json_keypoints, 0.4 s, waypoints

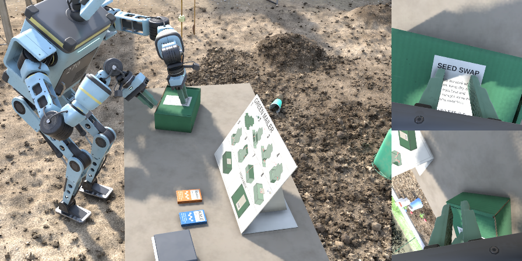R 600 -192 961, 69 18 -70, -68 -18 -71, 14. L 647 -2 894, 24 6 -97, 25 -97 0, 36. Base. Camera 1399 -1551 1948, -33 74 -58, 91 42 1
{"right": {"points": [517.6, -213.2, 1044.6, 612.0, -188.4, 972.8, 588.8, -194.7, 948.4]}, "left": {"points": [618.2, -10.1, 1010.0, 654.0, -29.5, 893.7, 639.8, 24.7, 893.7]}, "base": [0.0, 0.0, 0.000]}

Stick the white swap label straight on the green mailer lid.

{"right": {"points": [517.4, -213.1, 1043.1, 612.6, -188.2, 972.3, 589.7, -194.3, 947.7]}, "left": {"points": [591.5, -18.2, 1022.7, 626.5, -37.5, 906.1, 612.2, 16.6, 906.4]}, "base": [0.1, -0.3, -0.001]}
